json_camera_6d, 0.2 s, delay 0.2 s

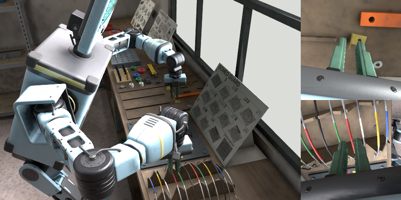R 82 239 1033, 5 85 52, -97 16 -18, 13. L 131 -24 1619, 2 85 53, 100 -5 3, 18. Base. Camera 868, -4 -85 -52
{"right": {"position": [0.082, 0.239, 1.033], "rotation": [0.234, 0.496, -0.836, -0.971, 0.160, -0.177], "gripper": 0.013}, "left": {"position": [0.131, -0.024, 1.619], "rotation": [-0.051, -0.524, 0.850, 0.998, -0.047, 0.031], "gripper": 0.018}, "base": [0.000, 0.000, 0.000]}

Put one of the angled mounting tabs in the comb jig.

{"right": {"position": [0.082, 0.238, 1.033], "rotation": [0.235, 0.495, -0.836, -0.971, 0.161, -0.177], "gripper": 0.013}, "left": {"position": [0.132, -0.011, 1.626], "rotation": [-0.044, -0.520, 0.853, 0.999, -0.046, 0.024], "gripper": 0.018}, "base": [0.000, 0.000, 0.000]}
